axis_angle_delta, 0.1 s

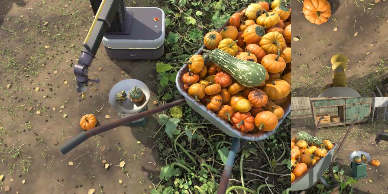R -226 -864 367, -12 -38 -92, 67 -72 21, 40. Camera 244 -1461 1393, -7 51 -86, 100 6 -4

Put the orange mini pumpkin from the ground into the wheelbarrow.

position: -2.0 0.1 -5.2; rotation: 0.70 0.22 0.68 3.6
